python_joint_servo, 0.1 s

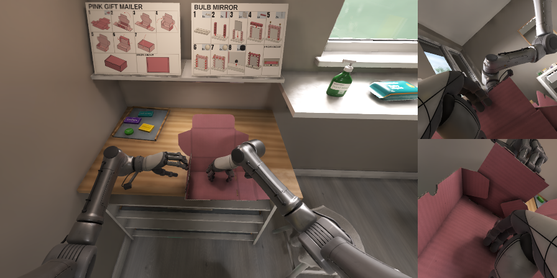R joints 29 14 -31 87 53 -75 -44, 595 -31 778, 0 1 -100, 13 99 1, 53, tips 13 18 133, 25 89 135, 6 86 135, -11 87 131. L joints 17 19 3 84 104 -83 -79, 573 142 865, 10 -76 -64, -8 63 -77, 60, tips 12 -13 134, 25 -90 135, 7 -89 135, -11 -89 132. Torso joints 791. Base. Head 2 45. Camera 135 4 1492, 71 3 -71, 4 -100 0
right.servo_j([0.502, 0.239, -0.545, 1.524, 0.917, -1.313, -0.763])
right.gripper.move(0.053)
right.move_thumb(0.013, 0.018, 0.133)
right.move_index(0.025, 0.089, 0.135)
right.move_middle(0.006, 0.086, 0.135)
right.move_ring(-0.011, 0.087, 0.131)
left.servo_j([0.288, 0.329, 0.047, 1.473, 1.819, -1.445, -1.371])
left.gripper.move(0.060)
left.move_thumb(0.012, -0.013, 0.134)
left.move_index(0.025, -0.090, 0.135)
left.move_middle(0.007, -0.089, 0.135)
left.move_ring(-0.011, -0.089, 0.132)
torso.move(0.791)
base.move(0.000, 0.000, 0.000)
head.move(0.040, 0.780)

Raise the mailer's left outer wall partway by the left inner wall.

right.servo_j([0.496, 0.239, -0.547, 1.505, 0.922, -1.303, -0.781])
right.gripper.move(0.054)
right.move_thumb(0.013, 0.016, 0.134)
right.move_index(0.025, 0.085, 0.135)
right.move_ring(-0.011, 0.088, 0.131)
left.servo_j([0.212, 0.345, 0.119, 1.508, 1.830, -1.393, -1.382])
left.move_index(0.024, -0.091, 0.135)
